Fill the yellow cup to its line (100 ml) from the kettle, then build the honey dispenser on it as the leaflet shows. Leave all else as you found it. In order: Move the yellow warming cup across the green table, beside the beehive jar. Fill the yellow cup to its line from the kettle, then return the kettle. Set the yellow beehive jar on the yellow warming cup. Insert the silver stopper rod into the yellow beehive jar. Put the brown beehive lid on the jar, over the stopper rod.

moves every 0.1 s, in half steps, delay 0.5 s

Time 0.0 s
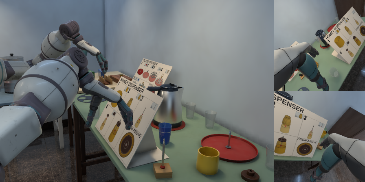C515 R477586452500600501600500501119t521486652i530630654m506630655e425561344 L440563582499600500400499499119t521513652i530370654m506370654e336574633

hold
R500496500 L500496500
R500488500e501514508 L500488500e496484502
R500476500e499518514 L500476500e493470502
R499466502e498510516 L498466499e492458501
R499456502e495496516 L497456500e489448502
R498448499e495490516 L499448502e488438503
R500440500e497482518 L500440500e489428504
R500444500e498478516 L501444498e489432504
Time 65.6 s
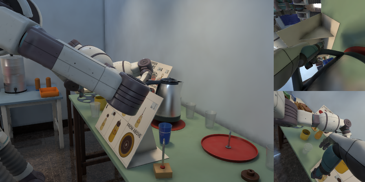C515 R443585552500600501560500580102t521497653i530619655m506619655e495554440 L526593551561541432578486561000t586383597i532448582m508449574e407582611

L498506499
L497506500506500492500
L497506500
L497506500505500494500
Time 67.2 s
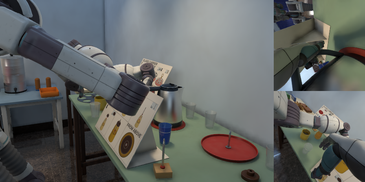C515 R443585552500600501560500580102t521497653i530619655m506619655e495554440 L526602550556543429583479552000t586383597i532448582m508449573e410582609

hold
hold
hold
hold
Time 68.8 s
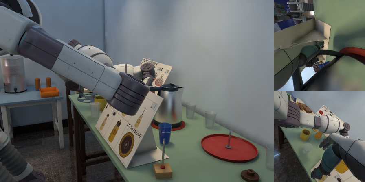C515 R443585552500600501560500580102t521497653i530619655m506619655e495554440 L526602550555543429583479552000t585383598i532438607m507443604e410582609

L478490499494500498500
L464480501
L458470503
L461454506t501501499
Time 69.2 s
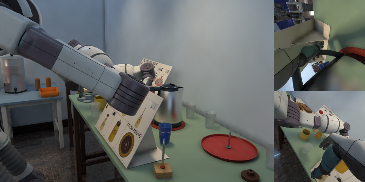C515 R443585552500600501560500580102t521497653i530619655m506619655e495554440 L526602550555543429583479552000t584382598i533403630m507399637e410582609

L471440506500500500500
L485426514
L495418524t501500500
L499416539
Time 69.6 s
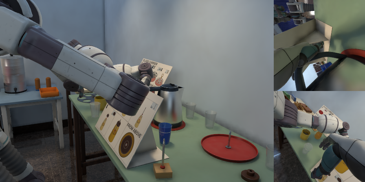C515 R443585552500600501560500580102t521497653i530619655m506619655e495554440 L522600550556541428583479552000t582382599i533399630m507395637e406583611

L502416551
L503418560
L502420561e515458534
L501422558e513456532
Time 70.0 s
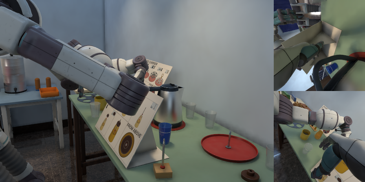C515 R443585552500600501560500580102t521497653i530619655m506619655e495554440 L515588551556542429582479553000t583382598i533399630m507395637e402582615

L502424554e516458529
L503436547
L501456536
L500472520
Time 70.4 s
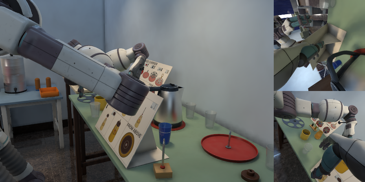C515 R443585552500600501560500580102t521497653i530619655m506619655e495554440 L516571561556542428582479552000t584382598i533399630m507395637e405575621

L501488508
hold
hold
hold
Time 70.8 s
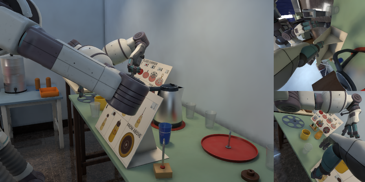C515 R443585552500600501560500580102t521497653i530619655m506619655e495554440 L516556573556542428583479552000t584382598i533399630m507395637e408566627

hold
hold
hold
L500502500
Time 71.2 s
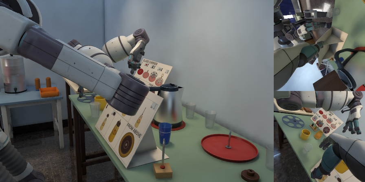C515 R443585552500600501560500580102t521497653i530619655m506619655e495554440 L516552575556541428583479552000t584382598i533399630m507395637e409565628

hold
hold
hold
Li500500501
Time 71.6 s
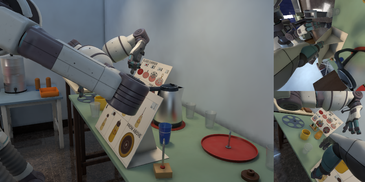C515 R443585552500600501560500580102t521497653i530619655m506619655e495554440 L516553575556541428583479552000t584382598i533399630m507395637e408565628

Lt509513508i499497509m500499502
Lt513548531i498487520m500494507
Lt491586550i498473520m499488512
Lt444608546i498476513m499480514
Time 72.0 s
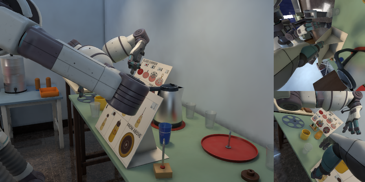C515 R443585552500600501560500580102t521497653i530619655m506619655e495554440 L516553575556541428583479552000t584382598i533399630m507395637e408565628

Lt432582527i498488505m499486509
Lt445551504
Lt479523496i499500500m500495501
Lt489511497i500499500m500496501
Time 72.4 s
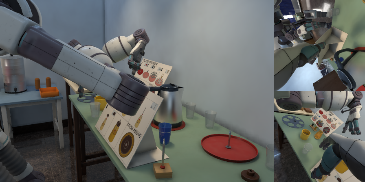C515 R443585552500600501560500580102t521497653i530619655m506619655e495554440 L516553575556541428583479552000t592396609i532394641m507393640e408565628

hold
hold
L496502505499494504500t498498500i500505501m500503500
L492506511500488510500t499495501i500508501m500506500
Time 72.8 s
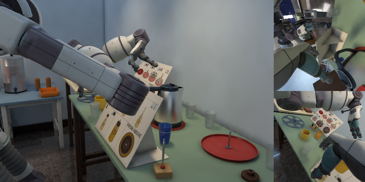C515 R443585552500600501560500580102t521497653i530619655m506619655e495554440 L516553575556541428583479552110t532503655i530371654m506374654e408565628

L484512518501482516500t500491502i500510501m500509500
L480516520501478518500t500489501i500510500m500510500
L476520525500474523500t500489501i500510500m500511500
L477520528501472526500t500492500i500511500m500511500
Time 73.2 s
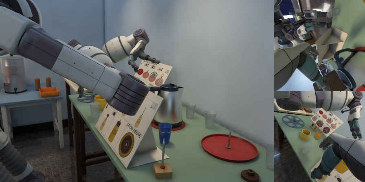C515 R443585552500600501560500580102t521497653i530619655m506619655e495554440 L516553575556541428583479552119t522514652i530370653m506370655e408565628

L477522528501470526500i500504500m500511500
L475520526501470526500t500499498i500504500m500505500
L475520526501472526500t500496499i500503500m500504500
L477520528501472526500
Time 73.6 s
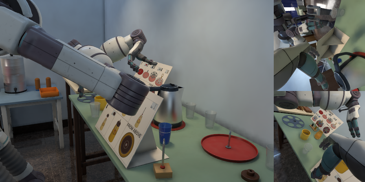C515 R443585552500600501560500580102t521497653i530619655m506619655e495554440 L513555578560548435578487562105t521506653i530382655m506379654e403565630

L480522527502472524500t500495500
L478522526502470524500t500498500
L477520528501470526500t500494501i500504500m500502500e458482523
L477520528501470526500t500499500i501500500m500501500
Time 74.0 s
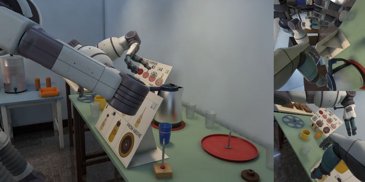C515 R443585552500600501560500580102t521497653i530619655m506619655e495554440 L509560585562560449564499577086t521498653i530391655m506392654e393565635

L480520527501472526500t500499500i500499500m499500500
L480520527501472526500m500499500
R500500500 L480522527501470526500
L480522527502470524500
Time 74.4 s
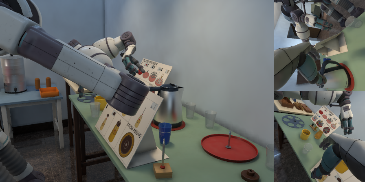C515 R443585552500600501560500580102t521497653i530619655m506619655e495554440 L504565591560571463546508588079t521493653i530393655m506393654e384563638

L480522527502470524500
L480522530501470526500
L481522528501472526500
L481522528501472526500
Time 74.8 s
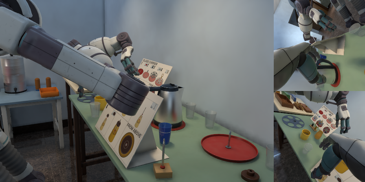C515 R443585552500600501560500580102t521497653i530619655m506619655e495554440 L499570597552582475524514596076t521491653i530394655m505394654e377560642

L482522527501470526500
L484520525502470527500
L486518522504470525500
L490516517502470524500
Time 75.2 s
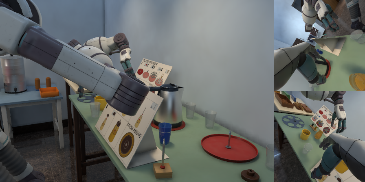C515 R443585552500600501560500580102t521497653i530619655m506619655e495554440 L495575603540591487500515599077t521491653i530393655m506393654e371556645

L492516514501470526500
L494514515502472524500
L492518517503478520500
L488526519501484516500
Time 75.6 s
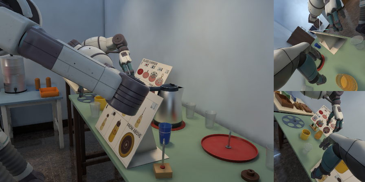C515 R443585552500600501560500580102t521497653i530619655m506619655e495554440 L490580609524597494477511597077t521491653i530393655m506393654e368552648

L483540522500490507500
L482550524
L488552516500500500500
L494542508
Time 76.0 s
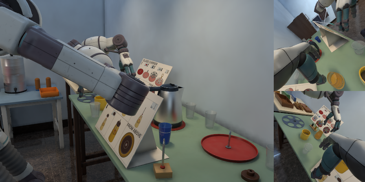C515 R443585552500600501560500580102t521497653i530619655m506619655e495554440 L488583613507600499456504590077t521491653i530393655m506393654e367549649

L499526502
hold
hold
hold
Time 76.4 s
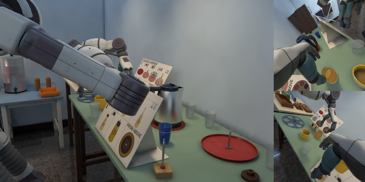C515 R443585552500600501560500580102t521497653i530619655m506619655e495554440 L485591617500600500448500586077t521491653i530393655m506393654e364549649

hold
L501518498t500499500i500501500m500502500
L501538498t499500500i500499500m499500500
L500550500t500495500i500503500m500502500
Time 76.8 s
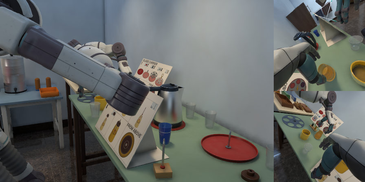C515 R443585552500600501560500580102t521497653i530619655m506619655e495554440 L484597618500600500449500586077t521491653i530393655m506393654e363551649

L499546502t500499500i500501500
L500540500i500499500m501500500
L500530500t500494500i500504500m500503500
L500516500t500499500i500501500m500501500
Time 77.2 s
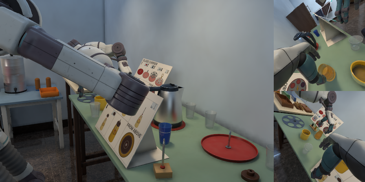C515 R443585552500600501560500580102t521497653i530619655m506619655e495554440 L484597618500600500449500586076t521491653i530394655m506394654e363551648

Lt500498500
Lt500502500i500501500m500501500
Lt500499500m500502500
Lt500496500i500504500m500505500
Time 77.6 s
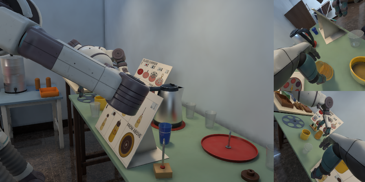C515 R443585552500600501560500580102t521497653i530619655m506619655e495554440 L484607618500600500449500586073t521488653i530395655m506395655e363555646

Li500505500m500505500
Lt500496500m500505500
Lt500496500i500505500m500505500
Lt500496500i500505500m500505500
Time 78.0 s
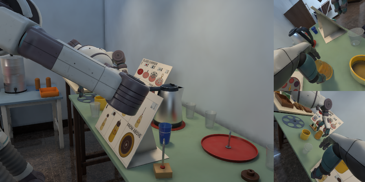C515 R443585552500600501560500580102t521497653i530619655m506619655e495554440 L484609618500600500449500586069t521486653i530396655m506396655e363556646

Li500505500m500505500
Lt500496500i500506500m500505500
Lt500496500i500506500m500505500
Lt500501500i500506500m500505500
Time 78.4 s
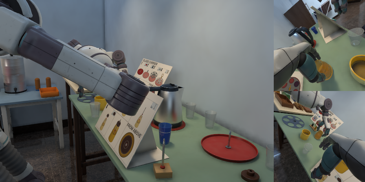C515 R443585552500600501560500580102t521497653i530619655m506619655e495554440 L484609618500600500449500586060t521483653i529401655m506402655e363556646

Lt500497499i500502499m500501499
Lt500489499i500505499m500502499
Lt501481497i500508498m500503499
Lt501481497i500510498m500505499
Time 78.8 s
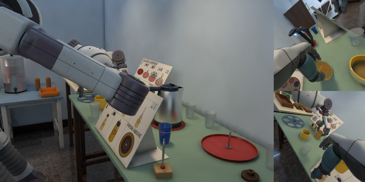C515 R443585552500600501560500580102t521497653i530619655m506619655e495554440 L484609618500600500449500586051t522479653i529407655m506408655e363556646

Lt501481496i500512497m500508498
Lt501482497i500513498
hold
hold
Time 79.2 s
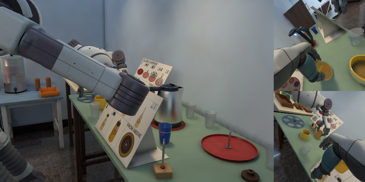C515 R443585552500600501560500580102t521497653i530619655m506619655e495554440 L484609618500600500449500586048t521479653i529410654m506409654e363556646

L500482500
L500460500e499478512
L497436500
L494422498
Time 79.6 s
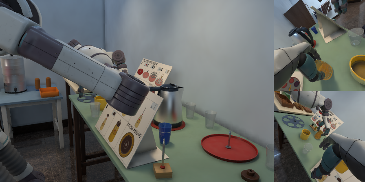C515 R443585552500600501560500580102t521497653i530619655m506619655e495554440 L484609618500600500449500586045t522476653i530411654m506409655e363556646

L487412498500502500500
L480404497500504500500
L471398498500504500500
L462396497499506502500
